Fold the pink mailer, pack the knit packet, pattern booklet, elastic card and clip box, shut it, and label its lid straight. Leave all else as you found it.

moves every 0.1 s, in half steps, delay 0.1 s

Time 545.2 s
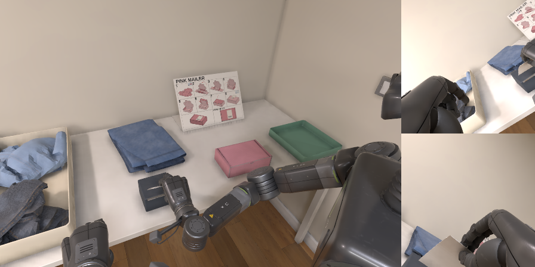C534 R480652392463557573475418551000t516540624i523552625m506551625r490543556l478541551e564647396 L459623320482590539539543418040t515491624i515416626m506456574r490460566l479461560e508596211

R516496518499486498500 Lt500495500i500505500
R530492535496472498500 Lt500489500i500510500
R542492549495462496500 Lt500489500i500511500
R541490547495460496500t498506498i500496498 Lt500490500i500511500
R540490545497460495500t498507498i500495498m500497499e581482594 Lt500498500i500506500
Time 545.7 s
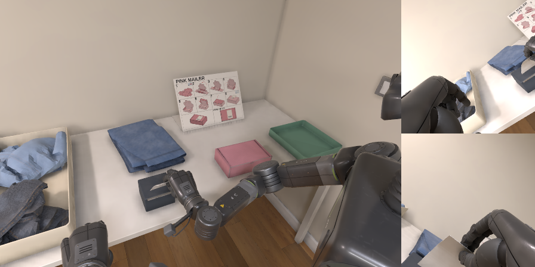C534 R483651397454559566466419548000t516540624i523552625m506551625r490543556l478541551e572648408 L459623320482590539539543418027t515482624i515424626m506456574r490460566l479461560e508596211

R537490545498462497500e585472589 Lt500498500i500504500
R537490545496462498500t499508497e590464586 Lt500501500
R538492547495462496500m499495498 Lt500494499i500507498m500500499r500500499l500500499
R539490548495462496500t499509497 Lt500498500i499500500m499500500r499500500l500499500
R537490545496464498500 Lt500498500r499500500l500499500
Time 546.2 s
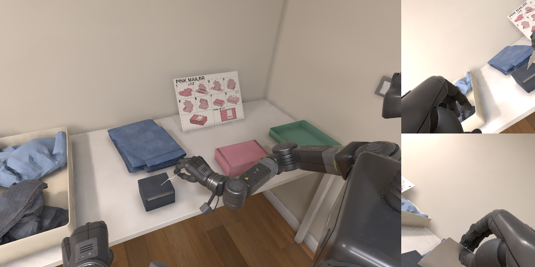C534 R491649407437563546449422537000t515540624i524551625m507551625r490543556l478541551e594642430 L459623320482590539539543418019t515478624i516432625m506456574r490460566l479461560e508596211

R525492529497474500500 Lm500500501r500500501l500500501
R511498512499488498500 Li500499500
R501498502
hold
hold
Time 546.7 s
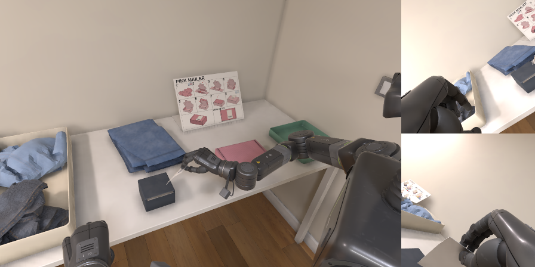C534 R496648413431564534442424528000t515540624i524551625m506551625r490543556l478541551e607635438 L459623320482590539539543418017t515476624i515431626m506456575r490460567l479461560e508596211

B501500497
B502500489
B505499476
B508498463
B511498451
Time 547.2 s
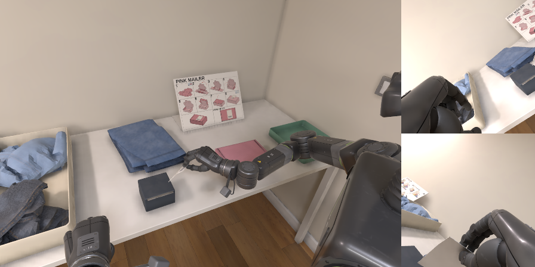C534 R499648416433564536443424530000t515540624i524551625m506551625r490543556l478541551e610635438 L458623324483590539536543417017t515476624i515431626m506456575r490460567l479461560e504596214

B512497441
B514497434
B515497428
B516497424
B516496421
